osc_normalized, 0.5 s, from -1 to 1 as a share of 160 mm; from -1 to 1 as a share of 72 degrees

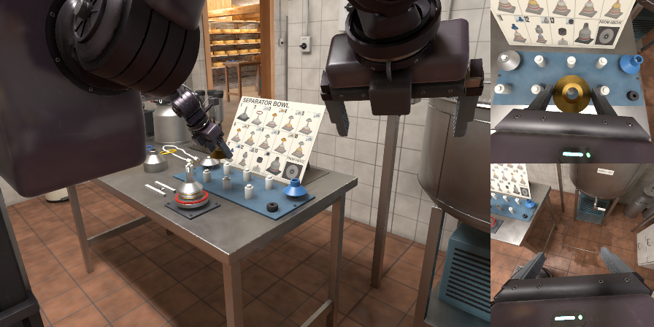R 271 -420 1154, 66 15 -73, 30 -95 8, 110. L 582 251 908, 55 -4 -83, -7 -100 0, 75. Base. Camera -118 -564 1250, 66 67 -34, 70 -71 -4

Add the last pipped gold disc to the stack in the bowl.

[0.000, 0.000, 0.000, 0.000, 0.000, 0.000, -1.00, -0.645, 0.010, 0.085, -0.001, -0.002, -0.013, -0.26, 0.000, 0.000, 0.000]
